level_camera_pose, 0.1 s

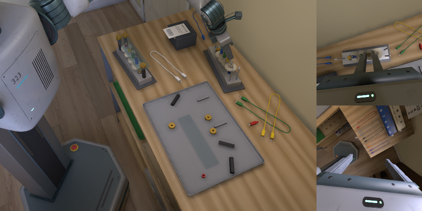R -312 562 39, 0 100 0, -26 0 -97, 128. L 289 886 927, 41 91 10, 24 0 -97, 20. Base. Camera 1789, -2 80 59, 100 2 0
R422640260500600500474500403128 L572722482541591510524500403020 B500500500

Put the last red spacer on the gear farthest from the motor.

L570715475541591510524500403020
